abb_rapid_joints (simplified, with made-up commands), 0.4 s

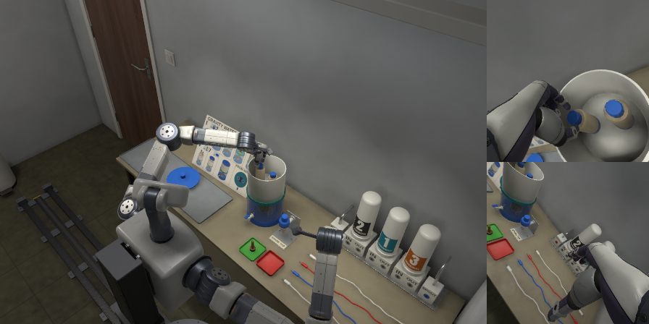R joints 56 78 -8 111 -83 101 -173, 419 -400 404, 0 0 -100, 92 39 0, 96, tips 15 -12 123, 21 106 124, 4 106 125, -13 107 122, -28 104 102. L joints 115 26 -106 84 77 -76 75, 663 121 316, 0 0 -100, -96 -27 0, 18, tips 15 -24 124, 15 -71 125, 7 -44 71, -10 -40 65, -21 -40 59. Torso joints 664. Base. Camera -320 -764 1519, 52 53 -67, 71 -71 -1
T_ROB_R: MoveAbsJ [56.0,78.2,-8.2,110.9,-83.0,100.7,-172.6], v10, fine, tool0;
T_ROB_R: g_MoveTo 96.0;
T_ROB_R: Set_thumb [15.0,-12.1,123.1];
T_ROB_R: Set_index [21.1,105.7,124.2];
T_ROB_R: Set_middle [4.0,106.3,125.3];
T_ROB_R: Set_ring [-12.5,106.7,121.6];
T_ROB_R: Set_little [-28.1,104.4,102.2];
T_ROB_L: MoveAbsJ [115.3,26.0,-106.3,83.9,77.4,-76.3,74.8], v10, fine, tool0;
T_ROB_L: g_MoveTo 18.4;
T_ROB_L: Set_thumb [14.9,-23.8,123.8];
T_ROB_L: Set_index [15.1,-70.6,125.1];
T_ROB_L: Set_middle [6.6,-43.8,71.3];
T_ROB_L: Set_ring [-9.7,-40.2,65.4];
T_ROB_L: Set_little [-21.4,-39.6,58.9];
Set_torso [663.9];
Set_base [0.0,0.0,0.0];

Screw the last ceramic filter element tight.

T_ROB_R: MoveAbsJ [56.5,77.9,-8.4,110.8,-83.1,101.0,-172.6], v10, fine, tool0;
T_ROB_R: Set_thumb [14.9,-12.0,123.1];
T_ROB_L: MoveAbsJ [113.7,10.1,-110.2,64.7,83.2,-100.8,109.9], v200, fine, tool0;
T_ROB_L: g_MoveTo 17.9;
T_ROB_L: Set_thumb [15.0,-25.2,123.8];
T_ROB_L: Set_index [15.0,-69.8,125.0];
T_ROB_L: Set_middle [6.6,-43.7,74.2];
T_ROB_L: Set_ring [-9.7,-40.1,65.3];
T_ROB_L: Set_little [-21.3,-39.7,59.1];
Set_torso [662.8];
Set_base [0.0,-0.1,0.0];
